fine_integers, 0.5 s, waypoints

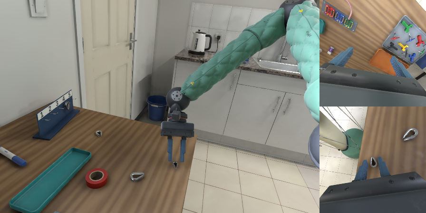R 340 -523 28, 1 62 -79, 100 -2 0, 30. L 734 -45 228, 0 0 -100, 0 100 0, 110. Camera 474 6 467, -10 -90 -42, -99 6 10
34000,-52288,2814,-18613,-18175,-6442,2992,73417,-4536,22845,6,-31397,-39,11000

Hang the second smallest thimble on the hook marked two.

33991,-52208,1658,-18643,-18213,-6415,2992,73405,-4519,22854,15,-31408,-23,11000
